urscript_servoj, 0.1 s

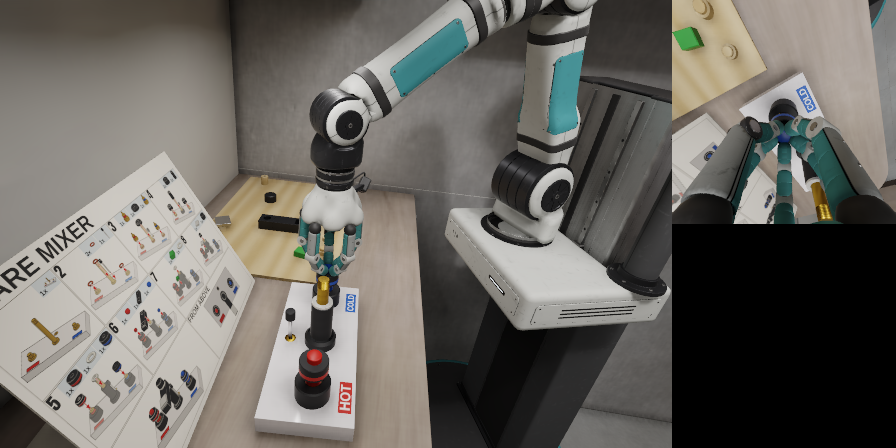R joints -13 6 120 0 55 -70, 477 99 113, 0 0 -100, 12 99 0, 15, tips 0 -14 147, 14 -4 146, 9 13 147, -9 14 145, -15 -5 147. Torso joints 583. Base. Camera 577 655 501, -17 -86 -48, -99 15 7
servoj([-0.2330, 0.1039, 2.0861, -0.0020, 0.9512, -1.2186])
rq_move(231)
set_thumb([0.000, -0.014, 0.147])
set_index([0.014, -0.004, 0.146])
set_middle([0.009, 0.013, 0.147])
set_ring([-0.009, 0.014, 0.145])
set_little([-0.015, -0.005, 0.147])
set_torso([0.583])
set_base([0.000, 0.000, 0.0000])

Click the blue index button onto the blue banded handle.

servoj([-0.2339, 0.1002, 2.0841, -0.0012, 0.9569, -1.2187])
rq_move(255)
set_thumb([0.000, -0.002, 0.141])
set_index([0.001, 0.000, 0.138])
set_middle([0.000, -0.002, 0.137])
set_ring([-0.002, 0.004, 0.139])
set_little([0.002, 0.000, 0.137])
